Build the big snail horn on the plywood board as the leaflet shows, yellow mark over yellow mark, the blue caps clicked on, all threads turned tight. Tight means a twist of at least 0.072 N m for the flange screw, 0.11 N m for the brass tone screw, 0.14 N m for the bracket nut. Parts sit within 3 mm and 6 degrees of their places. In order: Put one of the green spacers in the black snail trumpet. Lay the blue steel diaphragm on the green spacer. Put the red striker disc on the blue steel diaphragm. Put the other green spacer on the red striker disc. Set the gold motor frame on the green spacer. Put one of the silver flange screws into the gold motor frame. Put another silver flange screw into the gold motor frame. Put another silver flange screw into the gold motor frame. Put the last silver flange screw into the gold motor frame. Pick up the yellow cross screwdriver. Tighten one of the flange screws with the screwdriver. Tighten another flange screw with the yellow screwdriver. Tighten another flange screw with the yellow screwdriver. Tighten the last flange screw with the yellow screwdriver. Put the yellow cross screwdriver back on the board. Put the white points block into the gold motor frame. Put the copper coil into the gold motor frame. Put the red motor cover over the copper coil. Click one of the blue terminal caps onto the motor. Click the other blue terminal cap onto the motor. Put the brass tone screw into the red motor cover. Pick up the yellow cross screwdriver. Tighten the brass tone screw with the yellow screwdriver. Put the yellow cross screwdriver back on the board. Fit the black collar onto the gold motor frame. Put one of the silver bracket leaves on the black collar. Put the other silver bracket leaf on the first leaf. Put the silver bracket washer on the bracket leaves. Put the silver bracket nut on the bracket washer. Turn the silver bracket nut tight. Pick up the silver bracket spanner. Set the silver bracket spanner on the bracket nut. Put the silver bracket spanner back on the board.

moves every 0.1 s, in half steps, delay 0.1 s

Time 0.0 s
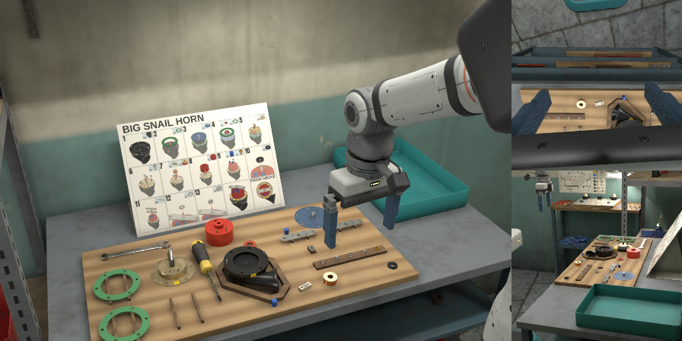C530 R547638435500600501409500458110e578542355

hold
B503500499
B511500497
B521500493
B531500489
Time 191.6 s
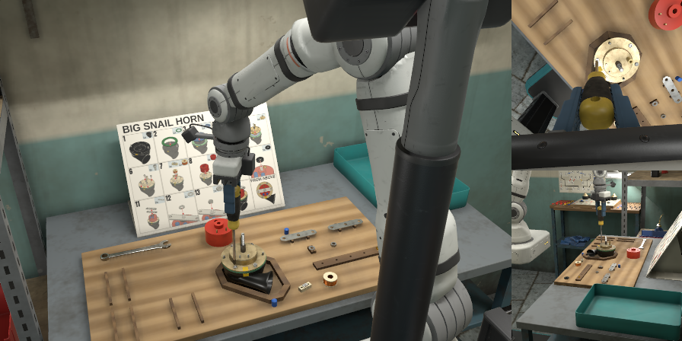C530 R490653481498600501510500599032e542548419

R498500499500374500500
R498498499500374500500
R500500500500374500500
R500498500500374500500
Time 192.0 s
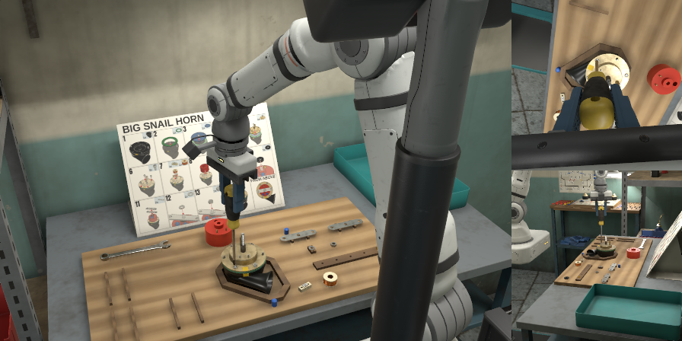C530 R490653481499600499430500571032e541548420

R501498498500374500500
R502500501499374502500
R503500502499372502500
R500500500500372500500
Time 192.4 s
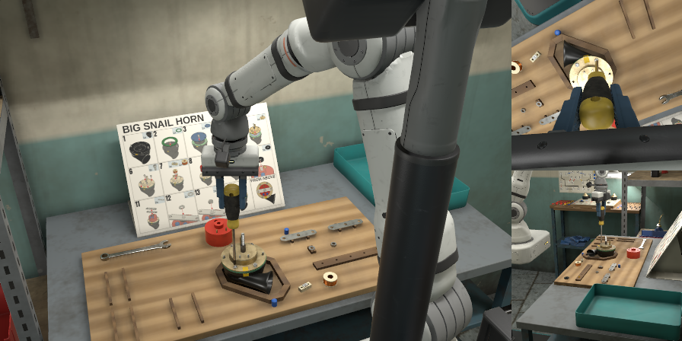C530 R490653481500600498400500491032e541548420

R499498502500374500500
R498498499500374500500
R500498500500374500500
R501500498502374501500
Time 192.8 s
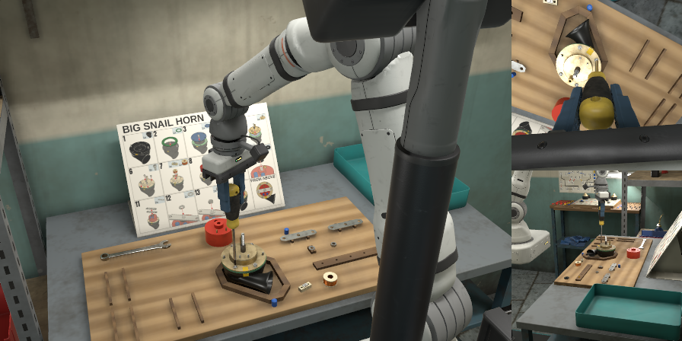C530 R490653482502600498444500417032e541548420

R501500498502374501500
R500500500500374500500
R500498500500374500500
R501498503499374502500
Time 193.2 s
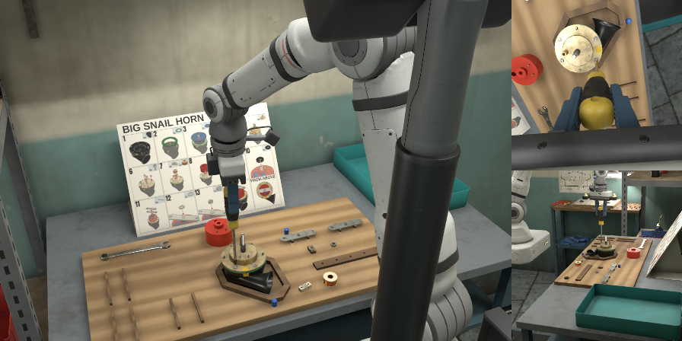C530 R490653481502600501528500404032e541548420

R502500501499382502500
R500510500500422500500
R498518499
R500514500500494500500
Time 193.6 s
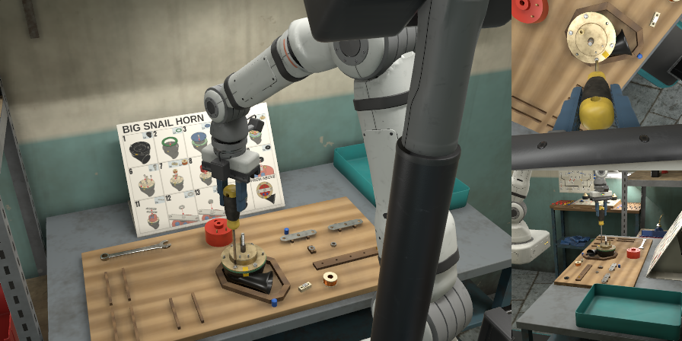C530 R490654482501600502586500450032e541548419

hold
hold
hold
R500502500500550500500
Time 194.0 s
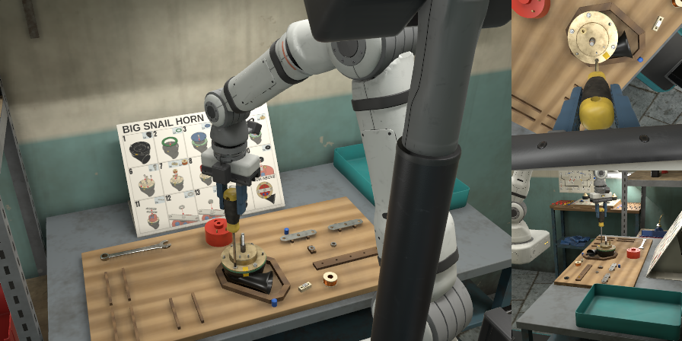C530 R490655482501600502588500452032e540548420

R502502501500598500500
R498502499501624498500
R499502497501628498500
R499502497501628498500
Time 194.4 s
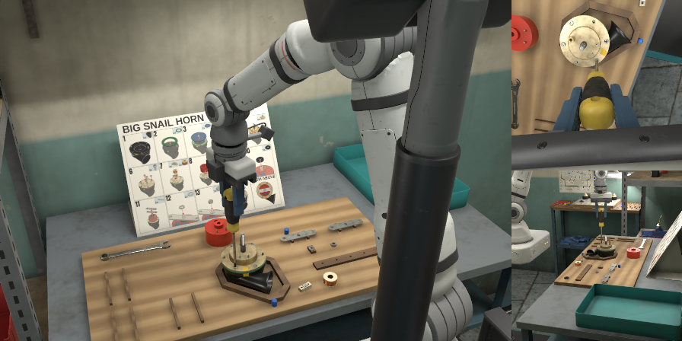C530 R490655482501600501552500414032e540548420

R501502498500628500500
R503502502497628501500
R502502501497630501500
R500502500498630499500
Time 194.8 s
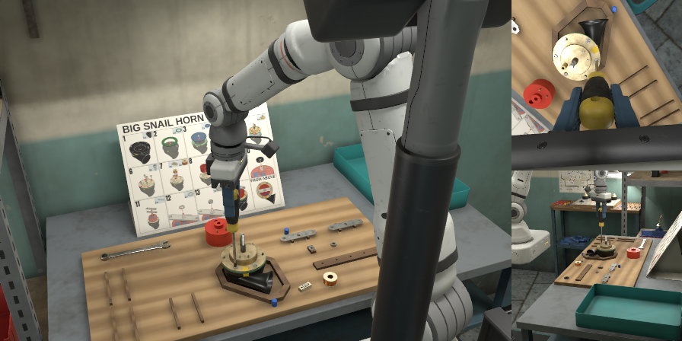C530 R490655482502600500467501406032e540549421

R497502498499628497500
R500502500498628499500
R499502497500628500500
R504502498499628502500
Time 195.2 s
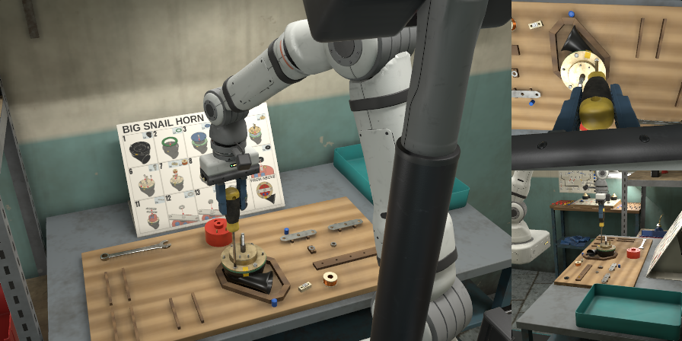C530 R490656482501600499406501466032e540549421

R499502497500626500500
R500502500497626501500
R497502498498626499500
R501502498499628502500
